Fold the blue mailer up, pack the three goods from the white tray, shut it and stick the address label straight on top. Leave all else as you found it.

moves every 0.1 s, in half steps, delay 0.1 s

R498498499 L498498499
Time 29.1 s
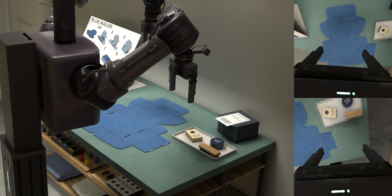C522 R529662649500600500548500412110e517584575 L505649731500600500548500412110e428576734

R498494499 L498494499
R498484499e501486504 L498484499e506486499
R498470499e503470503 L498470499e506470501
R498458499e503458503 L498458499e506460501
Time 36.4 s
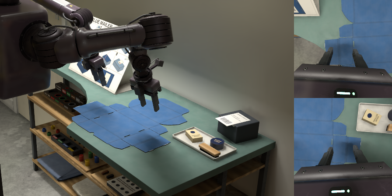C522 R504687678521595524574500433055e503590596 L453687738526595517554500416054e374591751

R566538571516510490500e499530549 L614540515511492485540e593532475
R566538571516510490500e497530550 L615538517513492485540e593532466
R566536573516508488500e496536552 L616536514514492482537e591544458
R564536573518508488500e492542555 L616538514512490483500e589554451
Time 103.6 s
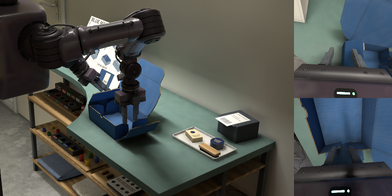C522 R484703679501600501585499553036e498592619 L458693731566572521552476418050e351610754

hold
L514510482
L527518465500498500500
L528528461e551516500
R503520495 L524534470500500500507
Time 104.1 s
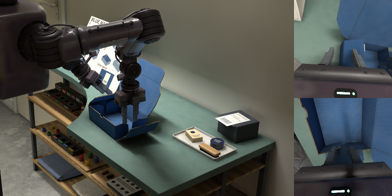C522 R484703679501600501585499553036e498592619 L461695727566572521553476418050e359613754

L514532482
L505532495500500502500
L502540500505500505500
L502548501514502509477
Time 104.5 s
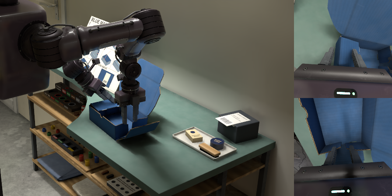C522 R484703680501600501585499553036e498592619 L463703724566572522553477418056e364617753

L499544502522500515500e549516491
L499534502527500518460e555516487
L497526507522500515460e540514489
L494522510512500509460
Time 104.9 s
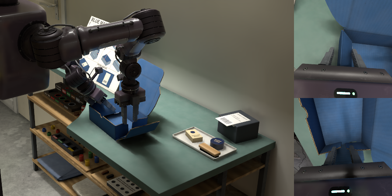C522 R484703680500600501585499553036e498592619 L464711724559574533553495416034e374620750

L493516512505498505472
L495514505500500502500
hold
hold
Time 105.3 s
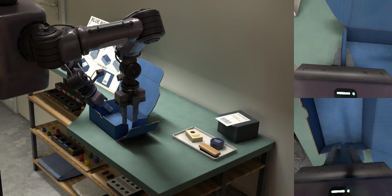C522 R484703680500600501585499553036e498592619 L462712726556574537554500416008e374621750

hold
L500518498498502500507
L500524498
L500530498
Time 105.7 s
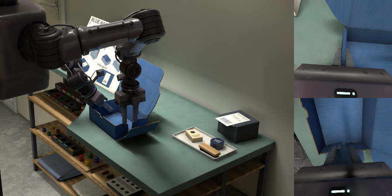C522 R484703680500600501585499553035e498592619 L462712726556574537554500416008e374621750

L500534498
L500536498499502502507
L500536498
L502536500
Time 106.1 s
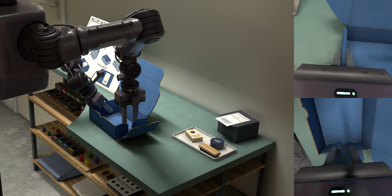C522 R484703680500600501585499553036e498592619 L462714726555575536555501416009e374622750

L502536500
L502538500
L502538500
L502540500503502495500
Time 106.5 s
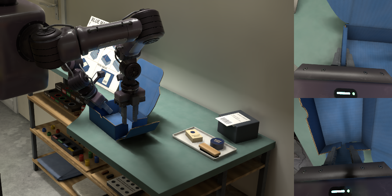C522 R484703679500600501585499553036e498592619 L462714725554576536555500416009e374622750

hold
L502542500
hold
hold
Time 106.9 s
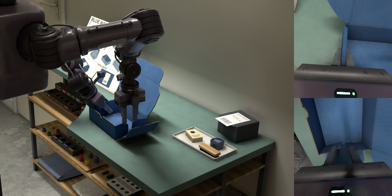C522 R484703679501600501585499553036e498592619 L462714725555576535555499416009e374623750

hold
hold
hold
hold
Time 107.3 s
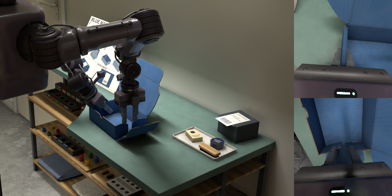C522 R484703679501600501585499553036e498592619 L462714725555576535555499416009e374623750

R507482494e500480492 L502526500
R510446490500504502514e502462475 L502512500
R516436482510530500500e513466440 L502506500
R519444469519558496500 L504504499
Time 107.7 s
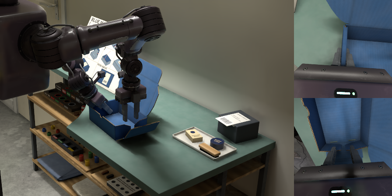C522 R486696678500600502587499549038e499587612 L462714725554577535554501416009e374622750

R522454462523568495500
R526462463524568497500
R528468463524568497500e505502415
R530476460524570498500e500506418
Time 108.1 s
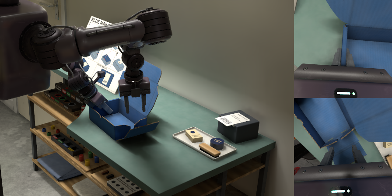C522 R491687670509598518600491500050e502587591 L462714725554576535554501416009e374622750

R533492457527568502500
R538512450530564507500
R539522448533562509500
R540524450533560509500
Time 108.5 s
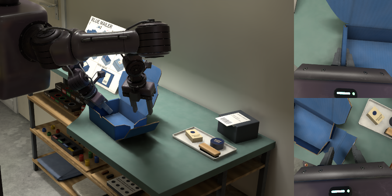C522 R499686660519593531586500450050e498594568 L462714725554576535554500416009e374622750

R538526450532562507500
R536534453534562506500
R526554471535542500500e460544433
R514566491529520491500e477540470
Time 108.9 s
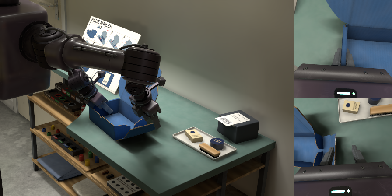C522 R508695650533583545554523419050e489604549 L462714725554576535554501416009e374622750

R505544497516508490500
R500514502
hold
hold
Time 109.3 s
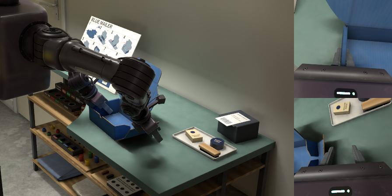C522 R509701649538578549552526418050e488607548 L462714725554576535554501416009e374622750

hold
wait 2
R497500503
hold
hold
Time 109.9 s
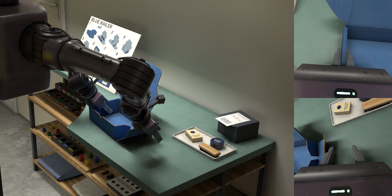C522 R508701649538578550552526419050e488607548 L462714725554576535554501416009e374622750

hold
R485500516
R475498534
R468480548501502496500
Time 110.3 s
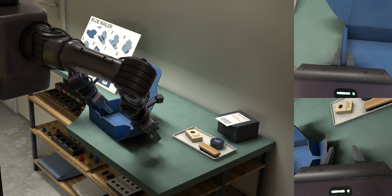C522 R506701653538578550552526419050e491607552 L462714725554576535554501416009e374622750

R464462556500502492500
R463462560502502491500
R461472562504502493500
R460488565504502493500e532512585
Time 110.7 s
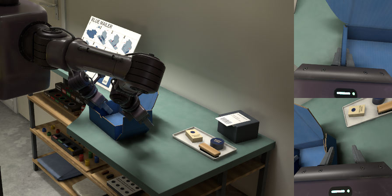C522 R499694666544575550552525418050e497609564 L462714725554577535554501416009e374622750

R460496567504502493500e530514594
R466506559e520518586
R472518548
R476528538
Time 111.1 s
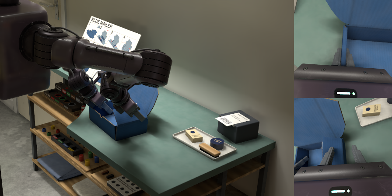C522 R492695679546572551552525418050e502612582 L462714725554577535554500416009e374622750

R478532530500500500507
R490532517
R497534505498498499500
R502538500493498496500e498510527
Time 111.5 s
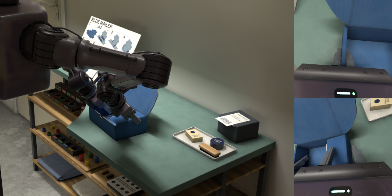C522 R489702683547572551552524418050e502616589 L462714725554576535554501416009e374622750

R500546500486500491477e497524542
R501544498478500487500
R501534496474500484460
R502526491478500487460
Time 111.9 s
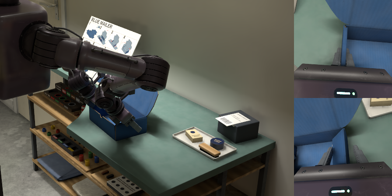C522 R490711683553574541554507416057e500624597 L462714725554576535554500416009e374622750

R504520491488500491460
R506512490495500495460
R508512490498502499468
R504510493
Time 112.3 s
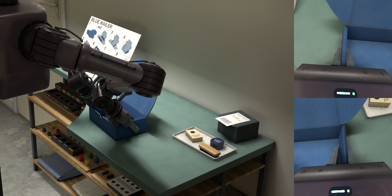C522 R490712681556575535553500415011e499628598 L462714725554576535554500416009e374622750

hold
hold
R499508502501500498500
hold
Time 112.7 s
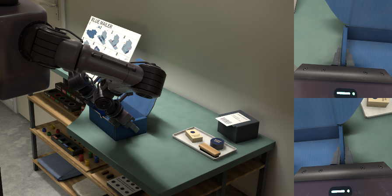C522 R491712681556575535554500416008e499628598 L462714725554576535554501416009e374622750

hold
hold
R499514502504500499507
R499520502
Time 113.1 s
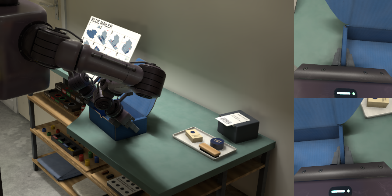C522 R491713681556575536554500416008e499628598 L462714725554576535554500416009e374622750

R499526502
R499532502
R499536502
R499536502502500500507
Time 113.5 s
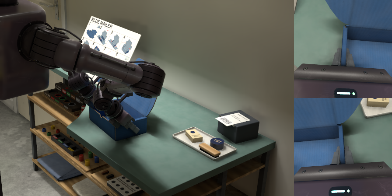C522 R491714681556575536554500416010e499628599 L462714725554576535554500416009e374622750

R499532502
R499534502
R499536502
R499536502
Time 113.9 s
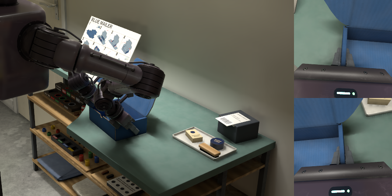C522 R490714681555576535554500416010e499629598 L462714725554576535554500416009e374622750

R499538504
hold
R499538504
R499540504
hold
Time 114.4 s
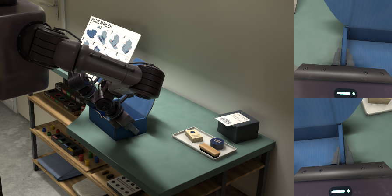C522 R490714681554576535553501415010e499629598 L462714725554576535554500416009e374622750

hold
R500540502
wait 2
R500518502503498493490 L502504500503500495490
R500502502503498493530 L504502499503500495531
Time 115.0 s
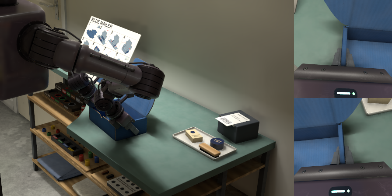C522 R490715681553577535554501416009e499629598 L462714725554576535554500416009e374622750

R499496504
hold
hold
hold
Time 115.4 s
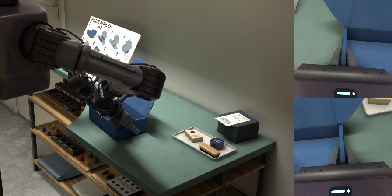C522 R490714681555576535554500416035e499629598 L462714725555576536554501416032e374622750

R499502502503500495500
hold
hold
R486472493499500504500 L490474490497500503500e493490504
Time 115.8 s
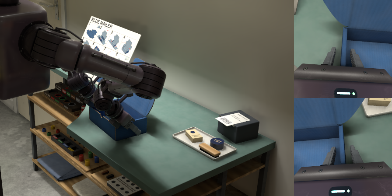C522 R490714681555575536554500416040e499629598 L462713725555575536554500416040e374622750

R474440485494500510500 L478442483492500510500e483484508
R472418476492494510500 L467418483493506512500
R472416466490486510500 L458414485493514512500
R481426453490476510500 L451426499494524512500
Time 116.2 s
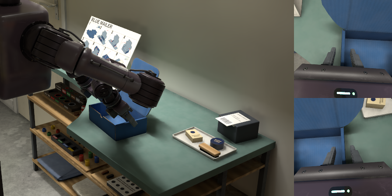C522 R485699676546582534559500419040e497633593 L456699722550582528549500413040e367616753

R495444442492468508500 L444446515494534512500
R504460427493458506500 L437460529496542511500
R510468418495452505500 L431466539498548509500
R508476439497462505500 L446476531497538503500
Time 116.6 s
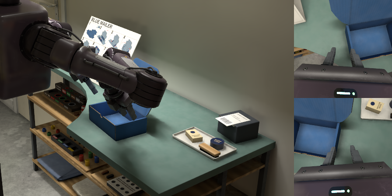C522 R485689661531586540580500440040e496621565 L443689729549586511521501402040e343608753

R502488473500482502500 L474490512
L497500505500504500500
hold
hold
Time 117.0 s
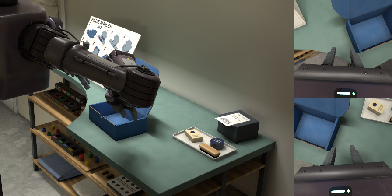C522 R486688658527587542584500446040e493617558 L440688731550587506513500401040e338607752

L497498497
L495496495
R495496495 L493496496
R497498495 L493498497
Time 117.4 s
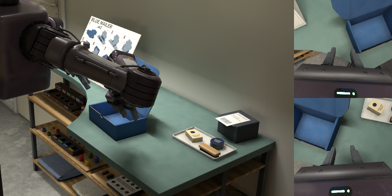C522 R485688658527586543584500446040e493617558 L439687730550586507513500401040e337607752

hold
hold
R548504505492474500518
R599508512484450502500
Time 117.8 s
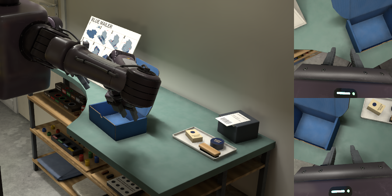C522 R492689658521588542591498458040e493616557 L439687730550586507513500401040e337607752

R619508516482444502500
R613508517484446502500e522494544
R608508516484446502500
R606508515482446502500
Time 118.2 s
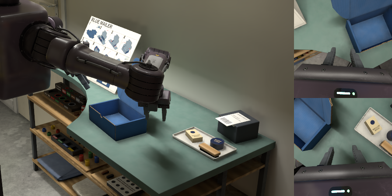C522 R515690661505593536600498493058e497615564 L439688730550587507513500401040e337607752

R600510514484448502500e530494594
R597508512484452502500e527472607
R574502508487466499500e519466590
R533498503495484497500 Le508494500
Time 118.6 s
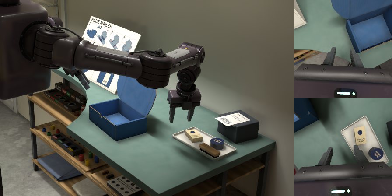C522 R535692664492596525596501528058e503610584 L439688730550587507513500401040e337607752

L497498497500500500500
hold
hold
R500500500
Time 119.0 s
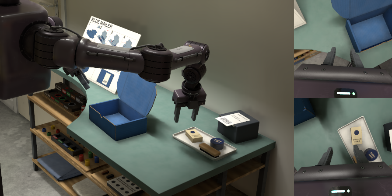C522 R535692663492597525596500529058e503610585 L439687730550587507513500401040e337606752

B501500501
B508497504
B519492510
B528488515
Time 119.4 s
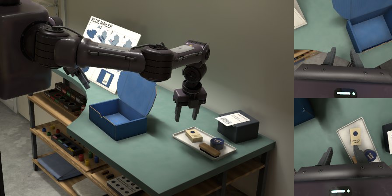C522 R538692667492597525595500530058e507610588 L440687732550586507514500401040e339606753

B529488515
B522491511
hold
hold
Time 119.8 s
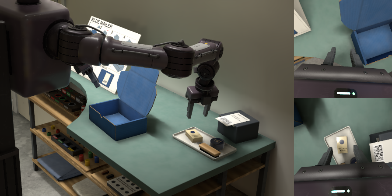C522 R548694676490597524594501534058e518610595 L449688738549587509518500402040e345606755

hold
hold
hold
hold
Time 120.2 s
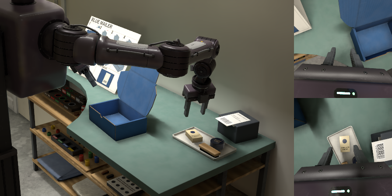C522 R546692675491597524594500533058e517610595 L446687737549586509518500402040e344606754

R502502501
hold
hold
hold
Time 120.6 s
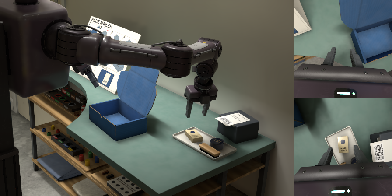C522 R546692675491597524594500534058e517610595 L447688737549587509518500402040e344606754

R498524499
R498552500500502500500
R496562499
R495558497
